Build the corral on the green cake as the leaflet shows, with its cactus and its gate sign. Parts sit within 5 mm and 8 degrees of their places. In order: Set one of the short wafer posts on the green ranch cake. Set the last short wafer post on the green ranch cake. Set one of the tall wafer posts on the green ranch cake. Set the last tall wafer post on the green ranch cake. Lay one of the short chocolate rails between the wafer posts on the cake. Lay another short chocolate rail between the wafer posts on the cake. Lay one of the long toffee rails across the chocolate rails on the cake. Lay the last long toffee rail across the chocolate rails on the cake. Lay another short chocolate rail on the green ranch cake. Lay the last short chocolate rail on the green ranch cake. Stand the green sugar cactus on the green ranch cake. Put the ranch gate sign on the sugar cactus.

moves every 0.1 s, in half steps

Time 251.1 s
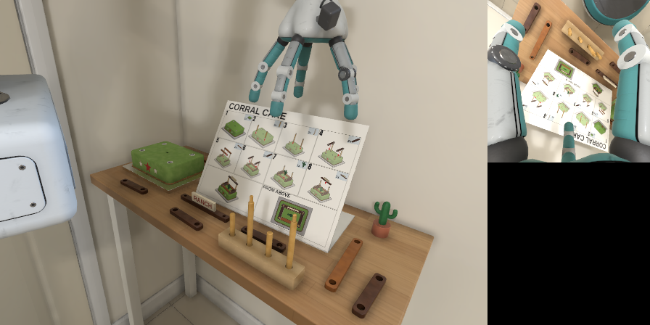C523 R525524371500600500445500584158t500410647i585472647m553573647r447573647l415472647e455405322

R498498497
Ri502499499l498499499
Ri510497495l490497495
Ri519494489l481494489
Ri518494489l482494489
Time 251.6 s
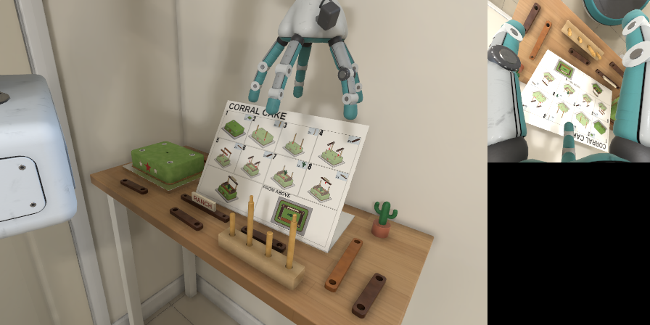C523 R525524371500600500445500584158t500410647i598468640m553573647r447573647l402468640e455405322

Ri516495489l484495489
Ri511496491l489496491
Ri507498494l493498494
hold
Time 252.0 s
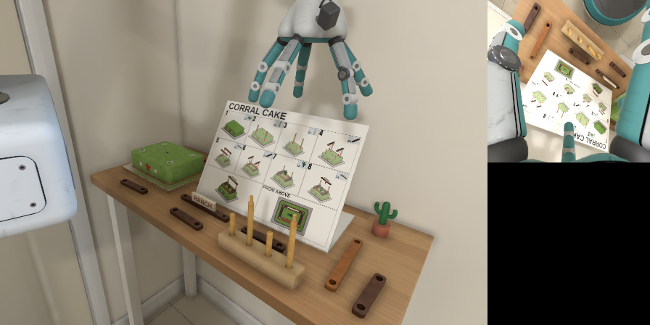C523 R525524371500600500445500584158t500410647i612464630m553573647r447573647l388464630e455405322

hold
R493500490500504500500t500504500m498497500r502497500
R486502478500508500500t500507500m496494500r504494500
R471506459502516499500t500510500m494492500r506492500
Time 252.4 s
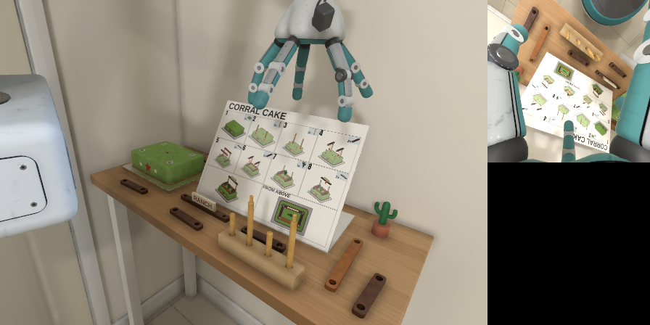C523 R523525368500600500449500586152t500416647i612464629m549568647r451568647l388464629e454405321

R456512441502524499500t500510500m494492500r506492500
R448514429500528500500t500508500m494492500r506492500
R447514427500530500500t500506500m494492500r506492500
R457512439500526500500t500505500m494491500r506491500
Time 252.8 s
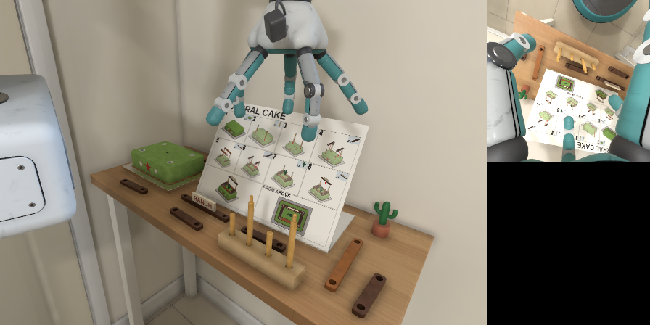C523 R512528354501600501468500595128t500426647i612464629m542558647r458558647l388464629e445402314

R470508458498516501500t500506500m494491500r506491500
R485504477498508501500t500507500m494491500r506491500
Rt500507500m493491500r507491500
R498500497t500508500m493491500r507491500
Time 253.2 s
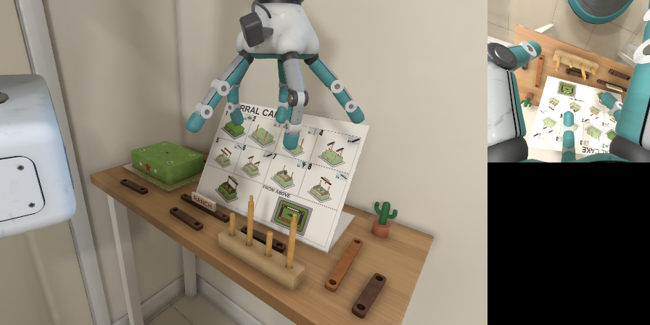C523 R509529350501600500474500596108t500434647i612464629m535548647r465548647l388464629e441401311

Rt500508500m493491500r507491500
Rt500508500m493491500r507491500
Rt500508500m493491500r507491500
R501498497t500509500m493491500r507491500
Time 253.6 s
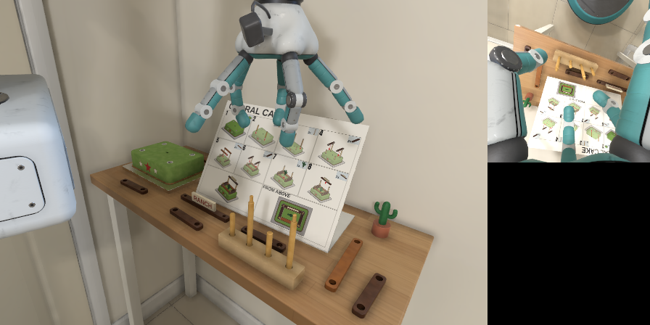C523 R509529350500600500474500596080t500445647i612464629m526536647r474536647l388464629e441401311

Rt500510500m493490500r507490500
R499498496t500510500m493490500r507490500
Rt500510499m493490499r507490499
Rt500511499m496495499r504495499
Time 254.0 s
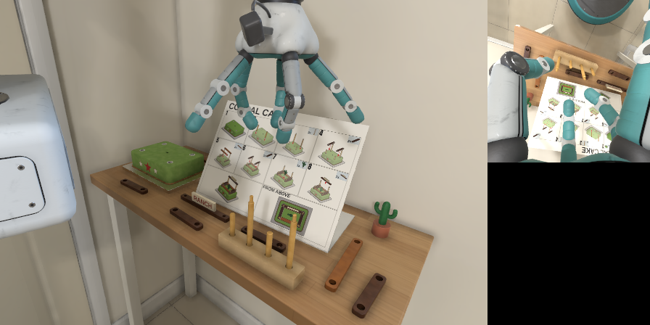C523 R509529350500600500473500596053t500458647i612464629m518525647r482525647l388464629e441401311

Rt500511500m497495500r503495500
Rt500511500m497496500r503496500
Rt500511500m498497500r502497500
R501498497t500504498i500500501m497496498r503496498l500500501
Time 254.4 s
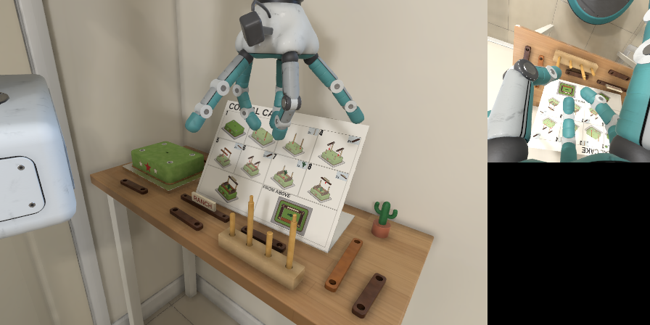C523 R509529350500600500473500596037t500472646i613464629m515521647r485521647l387464629e441401311

Rt500501500i501500500m500499500r500499500l499500500
Rt500502500 B500501500
Rt500504499i499500501m498497499r502497499l501500501 B503509500
Rt500513495i496501503m493490495r507490495l504501503 B507523500
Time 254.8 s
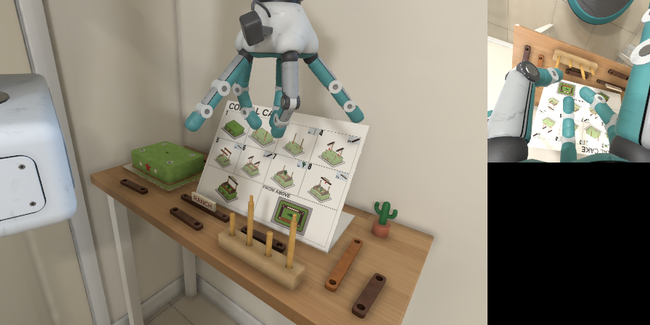C523 R509529351500600500473500596031t500475645i613464629m514518646r486518646l387464629e440401312

Rt500501501i500499500m500501500r500501500l500499500 B511538500
Rt500501500i499500500m499500500r501500500l501500500 B514549500
Rt500495503i502499498m504506503r496506503l498499498 B516554500
B516553500
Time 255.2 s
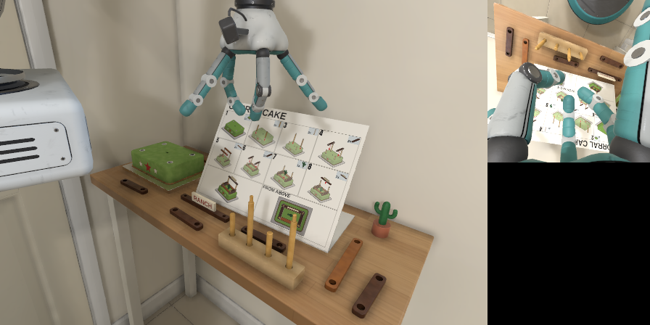C523 R502529374500600500473500596030t500477646i610464632m513518646r487518646l390464632e434401332

B514547500
Ri504499496l496499496 B511537500
B507524500
hold
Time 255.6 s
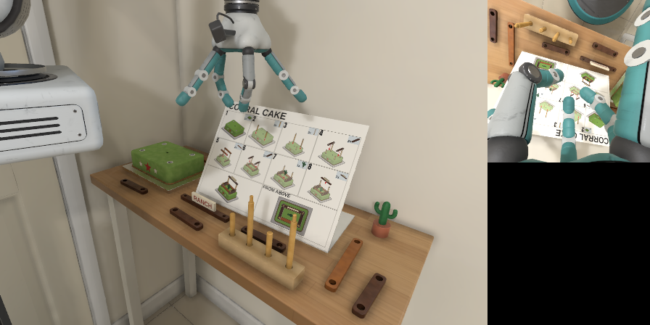C523 R498529388500600499473501596034t500475647i610464631m514520647r486520647l390464631e429401349

hold
R500500493 B500500500
R497514499
R494534506
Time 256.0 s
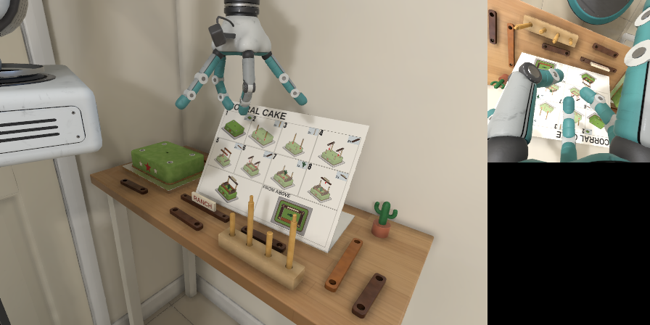C523 R497531387500600500474500596034t500475647i611464631m515520647r485520647l389464631e430401349

R494562499
R494586492
R493608490500502500500
R493620490
